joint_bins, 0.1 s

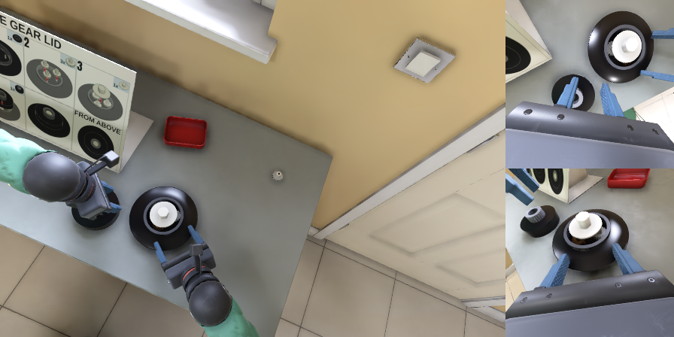R joints 48 43 -56 134 -124 54 14, 609 21 34, 36 77 -52, 91 -42 0, 80. L joints 83 60 -74 137 -100 87 51, 581 189 99, 28 -15 -95, -44 -90 1, 42. Torso joints 452. Camera 471 -118 905, 44 10 -89, 57 -80 18

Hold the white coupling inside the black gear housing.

128 128 128 128 128 128 128 185 122 129 130 130 115 110 119 97 128
